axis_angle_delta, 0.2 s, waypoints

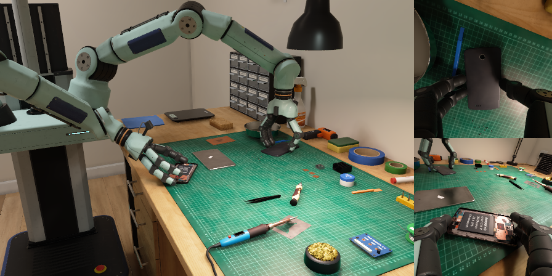R 455 398 775, 44 75 -50, 88 -47 7, 132, tips 0 -79 178, 15 68 181, -15 83 178. L 414 805 771, -1 -1 -100, 92 39 -1, 66, tips 0 44 172, 15 -44 174, -15 -44 174. Camera 1440 103 1214, -88 35 -32, 38 92 -2

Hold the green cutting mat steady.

right position: 0.1 0.0 -0.2; rotation: -0.73 -0.57 0.38 0.4; gripper: 11.7; thumb: 0.0 0.7 0.2; index: 0.0 0.0 0.0; middle: 0.0 -0.7 0.2
left position: -0.1 0.1 -1.1; rotation: -0.07 0.40 -0.92 0.6; gripper: 6.3; thumb: 0.0 -0.3 -0.6; index: 0.0 0.0 0.0; middle: 0.0 0.0 0.0
